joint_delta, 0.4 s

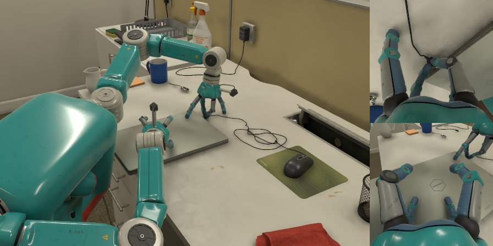R joints 91 -3 -62 95 68 -37 141, 237 316 64, -26 90 -35, 75 -4 -66, 93, tips 0 -53 123, 53 0 123, 0 53 123, -53 0 123. L joints 91 120 -82 108 -67 90 -41, 338 545 20, -11 -7 -99, 67 -74 -2, 3, tips 0 8 121, 77 0 121, 0 -8 121, -77 0 122. Torso joints 173. Camera 630 -652 674, -26 83 -49, 96 29 -2

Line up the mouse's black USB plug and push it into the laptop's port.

R490497485489499502491525t500500500i500500500m500524494r479500496 L498498498502502497502497t500477481i500500500m500534468r500500500 T499
